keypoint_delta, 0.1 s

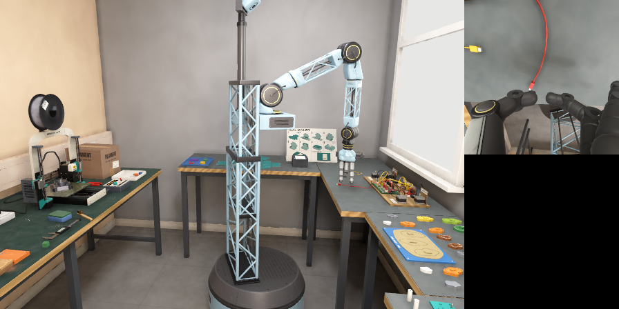R 704 557 1931, -3 99 10, -22 9 -97, 14, tips 0 -20 158, 30 125 157, 0 17 160, -30 125 157. Base. Camera 635, 0 21 98, 100 0 0

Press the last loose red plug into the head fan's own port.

R491517533515503484495498481t500500500i500501500m500500500r500500500 B500500500
